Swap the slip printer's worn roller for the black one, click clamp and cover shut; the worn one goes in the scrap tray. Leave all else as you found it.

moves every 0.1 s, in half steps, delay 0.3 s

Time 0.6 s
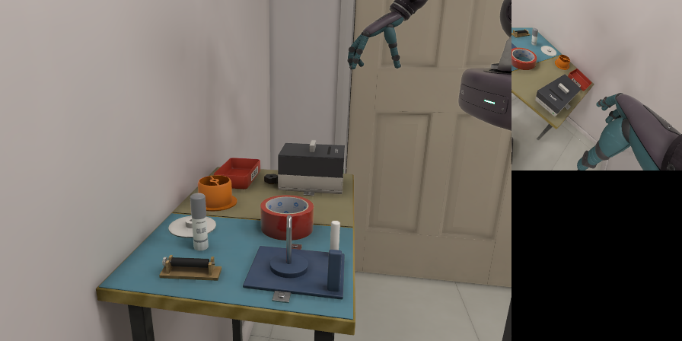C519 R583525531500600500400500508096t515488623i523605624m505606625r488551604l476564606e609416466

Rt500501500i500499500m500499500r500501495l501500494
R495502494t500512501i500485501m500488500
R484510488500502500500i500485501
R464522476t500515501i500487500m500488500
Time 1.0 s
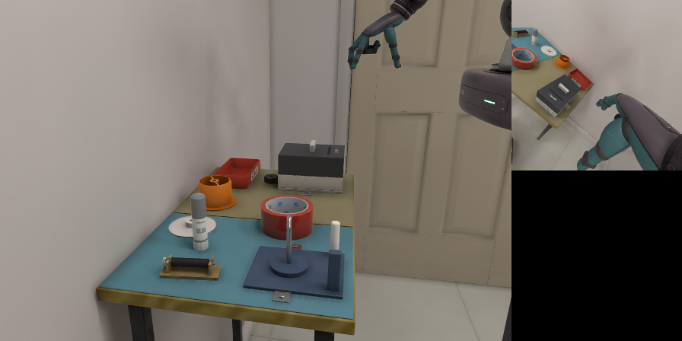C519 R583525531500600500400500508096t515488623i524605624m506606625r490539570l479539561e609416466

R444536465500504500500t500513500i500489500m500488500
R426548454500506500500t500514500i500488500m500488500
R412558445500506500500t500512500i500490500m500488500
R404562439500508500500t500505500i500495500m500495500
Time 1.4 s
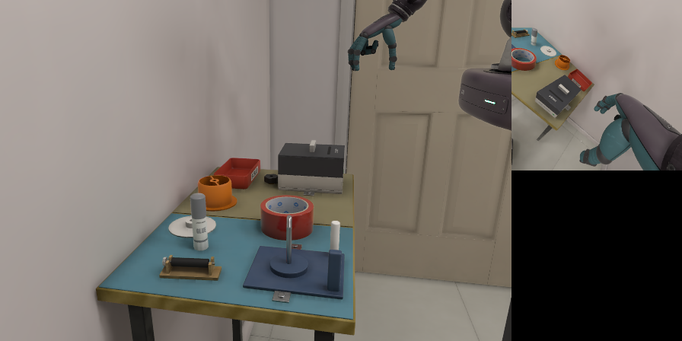C519 R580527529500600500400500509074t515502624i524589625m506593625r490540567l479539560e608416466

R398566436500508500500t500503500i500498500m500495500
R398566436500508500500t500502500i500498500r500500499
R400566434501508501500t501515498i500492499m500492498r500500497l500501498
R401570436501508501500t500506499i500496499m500497499r500500499l500501500
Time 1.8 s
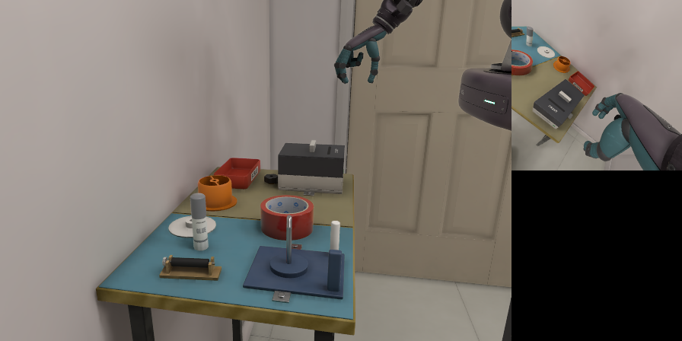C519 R566536521500600500401500513050t515514624i524578625m506581625r490540567l479539560e603418466

R405574437501510501500t500498500i500502500m501500500l500500501
R418582445500508500500m500503501r500500501
R434586457500508500500m500502501r500500501
R456580470
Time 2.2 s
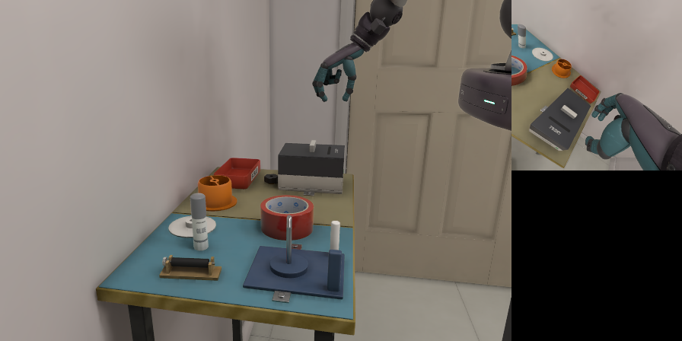C519 R552545513500600500401500516035t516524623i524573625m506575624r490540565l479540558e598420468

R475566482
R489544491
R497524497501502501500
hold
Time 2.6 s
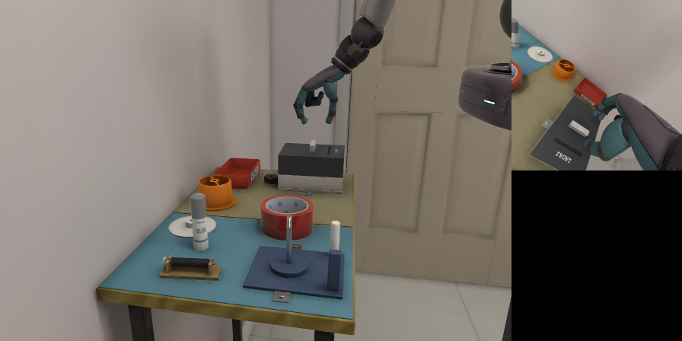C519 R539560505500600500402500521046t515516624i524578625m506578625r490540566l479539560e585429473

hold
hold
hold
hold
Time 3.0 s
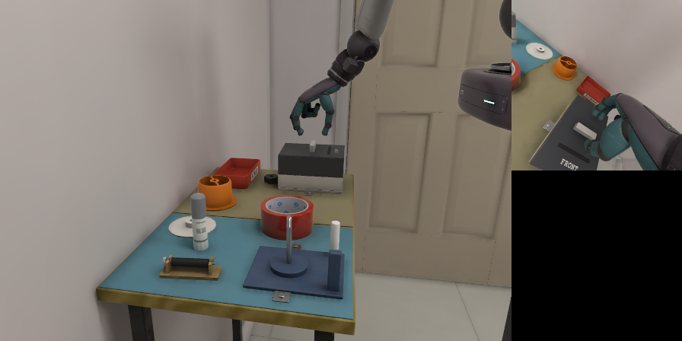C519 R538564504500600500402500521046t515516624i524578625m506578625r490540566l479539560e583431474

hold
hold
R503496497
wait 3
R504500499t500502500i500499500m500499500
R504512499t500506500i500495500m500495500
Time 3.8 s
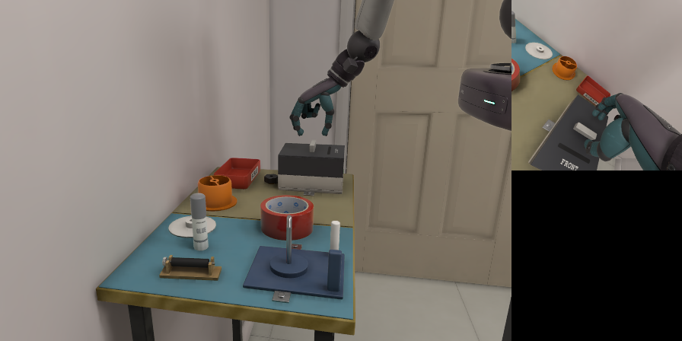C519 R538564504500600500402500522046t515516624i524578625m506578625r490540566l479539560e583431474

R504524499
R503536497i500495500m500495500
R501540499500500500500t500504500i500495500m500495500
R501536499m500495500
R503530500t500503500i500496500m500495500
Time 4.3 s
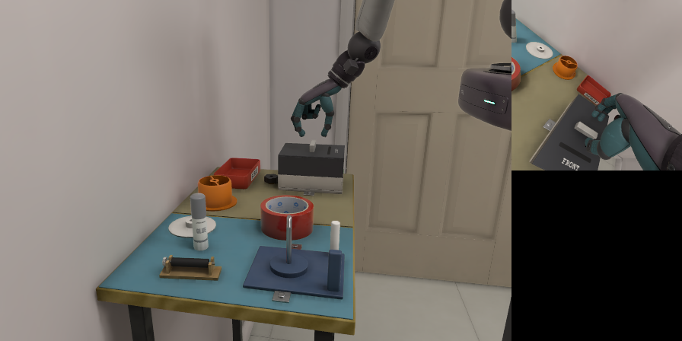C519 R539566504500600500402500522037t515521624i524573625m506573625r490540566l479539560e581433475

R503520500t500503500i500496500m500495500
Rt500504500i500496500m500495500
R501506499t500504500i500495500m500495500
Rt500504500i500495500m500495500
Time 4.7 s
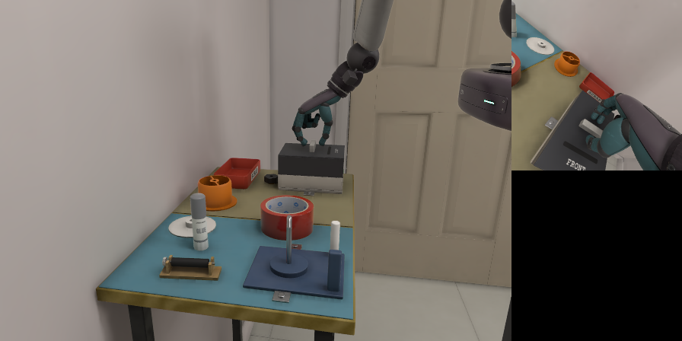C519 R539572504500600500402500522028t515525624i524568625m506568625r490540566l479539560e577437477

Rt500504500i500495500m500495500
Rt500504500i500495500m500495500
Rt500504500i500495500m500495500
Rt500504500i500495500m500500499
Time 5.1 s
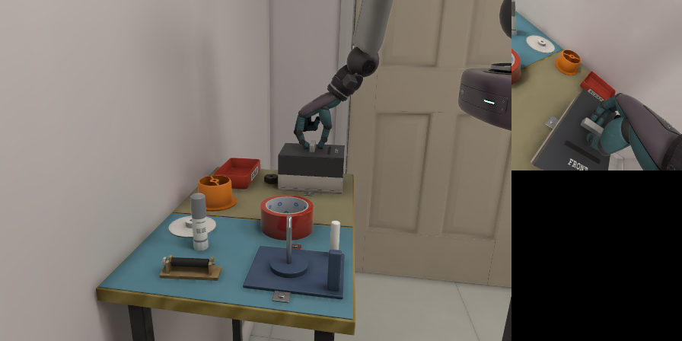C519 R539573504500600500402500522018t515529624i524562625m506561626r490540566l479539560e576438477

Rt499504500i500500499m500500499
Rt500501500i500498500m500497499
Rt501513495i498492497m500490496r500500498l500500498
Rt503526489i497484494m499484493r500500497l501500497
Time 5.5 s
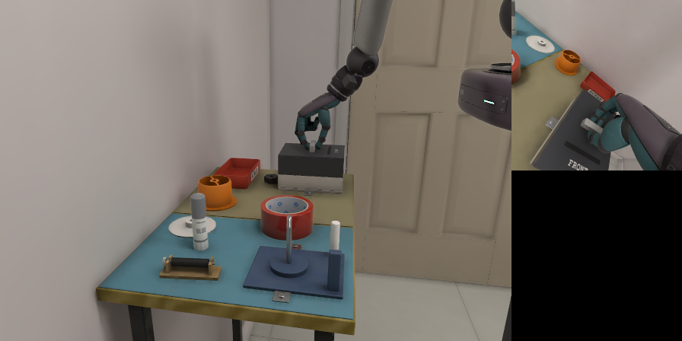C519 R538573504500600500402500522011t515533624i524559626m506559626r490540566l479539560e576438477

Rt504535483i496480491m499480490
Rt504534483r500500497l501501497
Rm500481490r500500497
Rt506534483l500500498
Rr500500497l500500498
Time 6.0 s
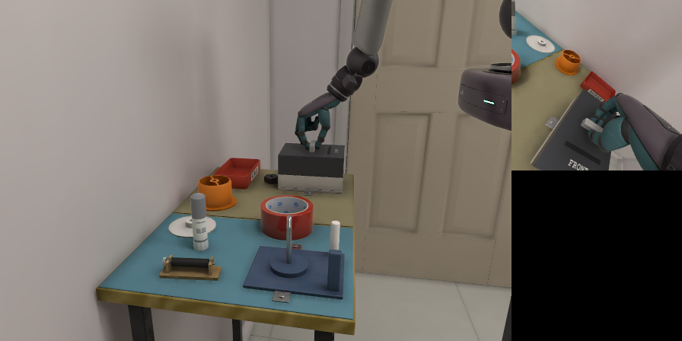C519 R538573504500600500402500521007t514535624i523557625m503557625r490540563l479539557e576438477

R504492502
R504482502r500501497l500501498
R504468502
R503450500r500501498l500501498
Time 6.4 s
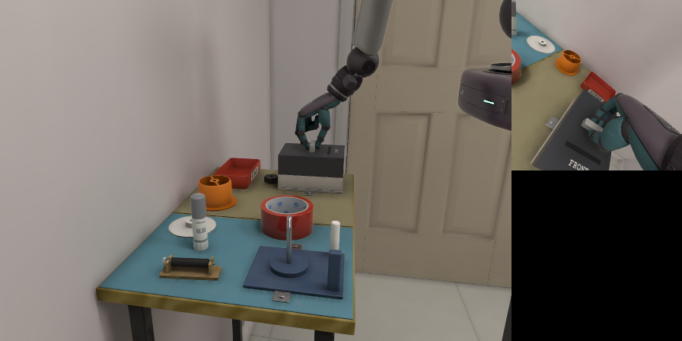C519 R538573504500600500402500521007t515536624i522557625m505557625r490540560l479540554e576438477

R503426492500502500500
R500410479500504500500
R498410445500508500500t504533483r500501499l500501499
R497422408500512500500
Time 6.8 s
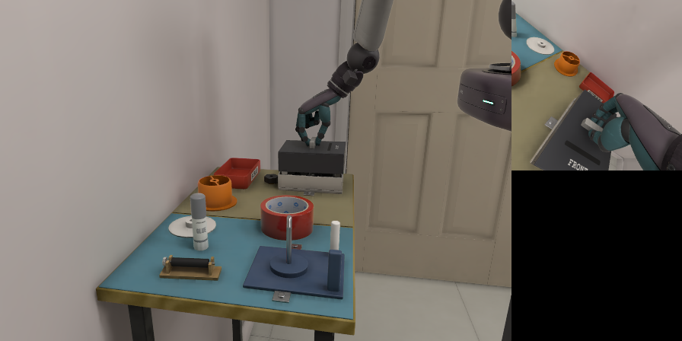C519 R539569504500600500402500522007t516536624i522558625m506557625r490541558l478541552e581433475

R498450375500512500500
R497474357499512499500t503533483r499501499
R499500353499512499500
R500520357499514499500
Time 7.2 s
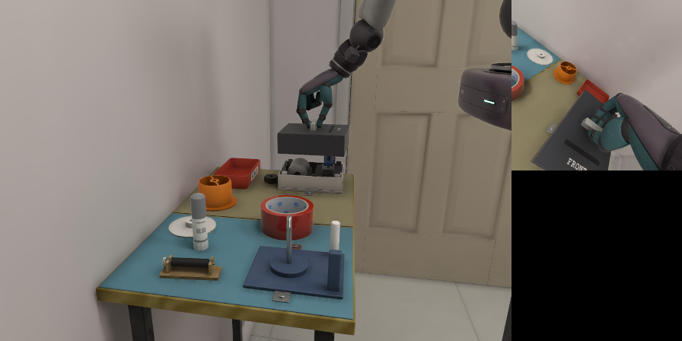C519 R538556496500600500403500526007t516536624i522558625m506557625r490542557l478542551e588422463

R502548380500512500500
R503568411500512500500
R503574446
R504564475501506499500
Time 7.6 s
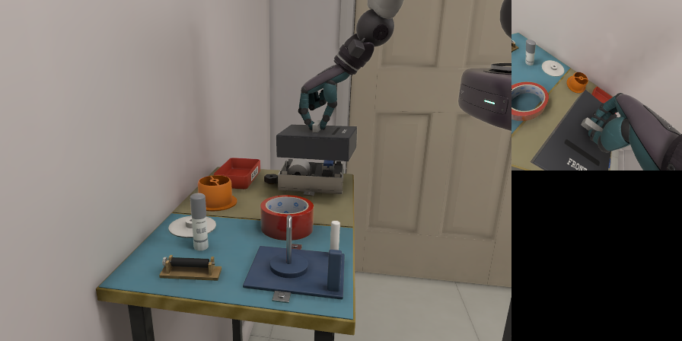C519 R537556473500600499405500532007t515536624i522558625m506557625r490542556l478542551e583421445

R503540492
R503520497501502501500
hold
hold
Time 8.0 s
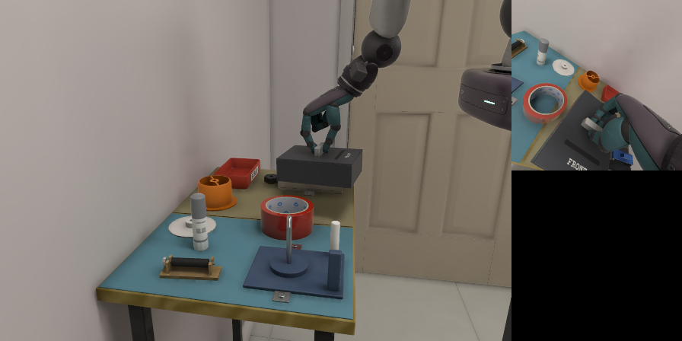C519 R537566464501600500407501537007t515536624i522558625m506557625r490542556l478542551e570430438

hold
hold
hold
hold
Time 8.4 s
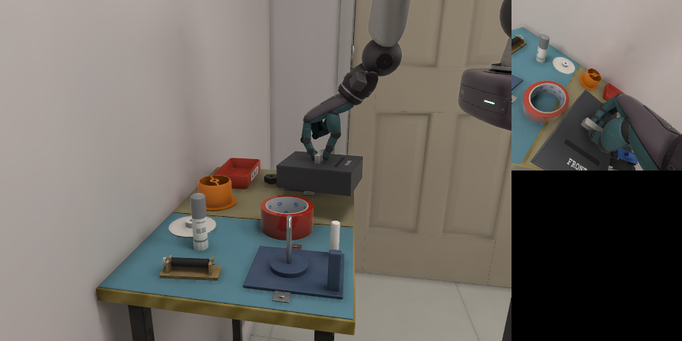C519 R537568464500600500407500537007t515536624i522558625m506557625r490542556l478542551e568431438

R503498503
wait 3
Rt502533483r500501500
hold
hold
R501508501500496500500
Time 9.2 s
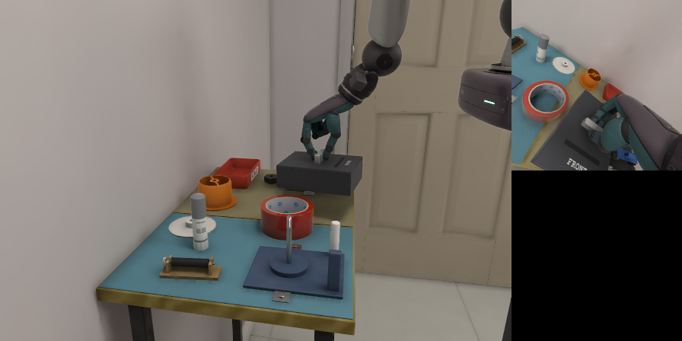C519 R537568464500600500407500537007t515536624i522558625m506557626r490543556l478542551e568431438

R500518500500492503500
R500540500501492504500
R500560500501492504500
R501570501
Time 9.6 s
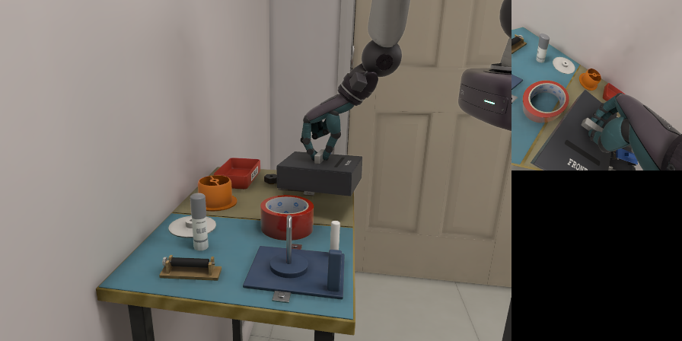C519 R537569464500600500407500536007t515536624i522558625m506557626r490543556l478542551e567432439

R503568500e436576501
R503552500
R503538500
hold
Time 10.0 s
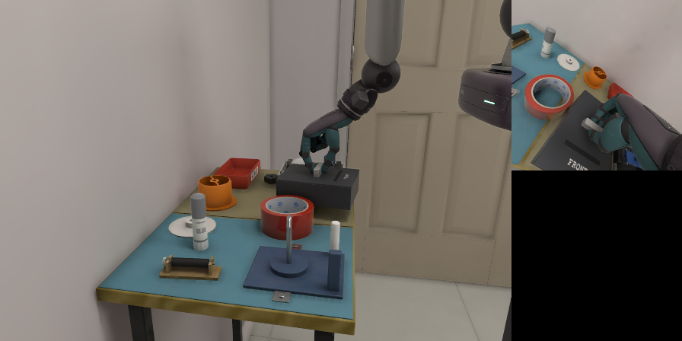C519 R537579464498600501405498532007t515536624i522558625m506557626r490543556l478542551e558442441

hold
hold
hold
R501502501t501525489i499485494m500486493
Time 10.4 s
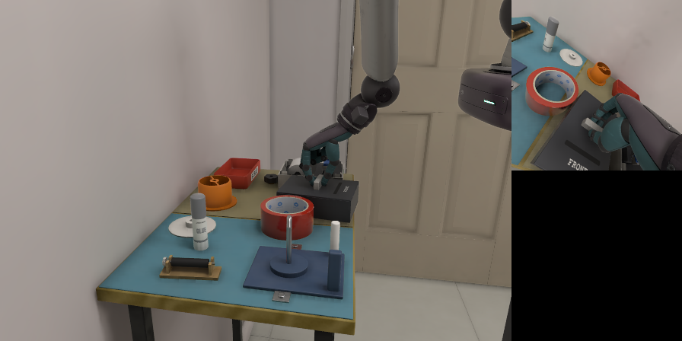C519 R537584464498600501405498532007t515536624i522558625m506557626r490543556l478542551e553448440

Rt500509497i500495498m500495498
Rt500499500i499501500m500501500
R503496500t500497500i499504500m499503500
R503484500t500496500i499505500m499505500
R503466500t500486500i500515500m499516499r500498503l501498502
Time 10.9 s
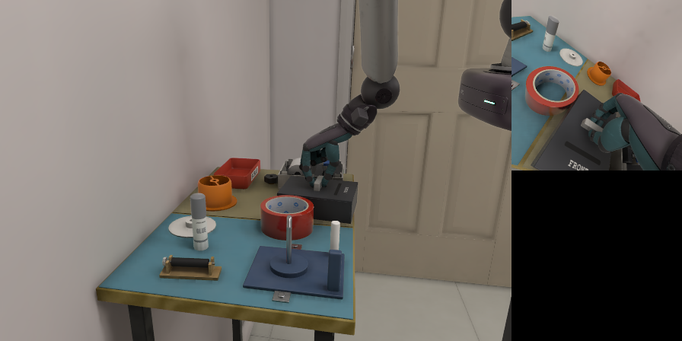C519 R537584464498600501405498532008t515534624i523557625m506557626r490543556l478542551e553448440

R505438506500498500500t500488500i501512500m500514499r500499503l500499503
R509418516500496500500t500492500m501509499r500498506l501498505
R518412543500494503500m501502500l500499503
R526418573500492503500l501498503
